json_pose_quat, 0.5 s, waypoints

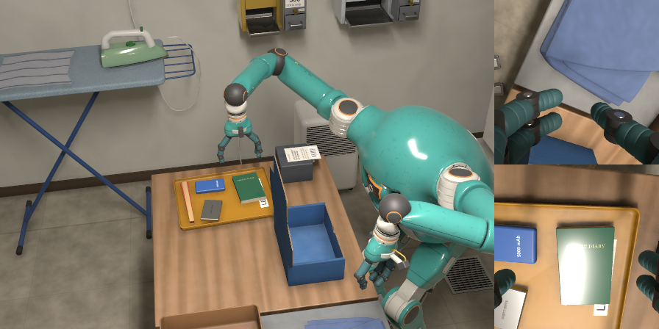R 414 -395 918, 0 1 -100, -95 31 1, 106, tips 0 -62 146, 12 61 147, -12 61 147. L 482 301 972, 17 -6 -98, 99 0 17, 24, tips 0 21 145, 12 -20 146, -12 -20 146. Base. Camera 1303 1065 2197, -42 -67 -61, -83 56 -4
{"right": {"position": [0.414, -0.395, 0.918], "rotation": [0.001, -0.586, 0.811, 0.006], "gripper": 0.106, "thumb": [0.000, -0.062, 0.146], "index": [0.012, 0.061, 0.147], "middle": [-0.012, 0.061, 0.147]}, "left": {"position": [0.482, 0.301, 0.972], "rotation": [0.082, 0.705, 0.704, 0.038], "gripper": 0.024, "thumb": [0.000, 0.021, 0.145], "index": [0.012, -0.020, 0.146], "middle": [-0.012, -0.020, 0.146]}, "base": [0.000, 0.000, 0.000]}

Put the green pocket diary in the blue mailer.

{"right": {"position": [0.415, -0.394, 0.914], "rotation": [0.002, -0.586, 0.811, 0.005], "gripper": 0.099, "thumb": [0.000, -0.058, 0.146], "index": [0.012, 0.057, 0.147], "middle": [-0.012, 0.057, 0.147]}}
